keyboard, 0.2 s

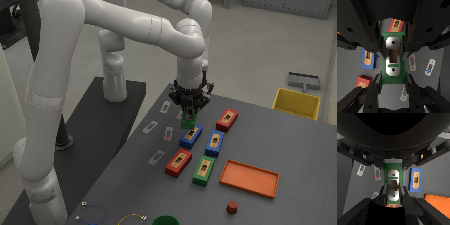R 73 746 926, 6 95 29, 98 0 -21, 23. L 84 776 983, -6 95 -30, -98 1 21, 44. Camera 905, 0 64 77, 100 -1 0

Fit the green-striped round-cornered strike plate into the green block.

R> d1 f2 w2 x3 L> x9
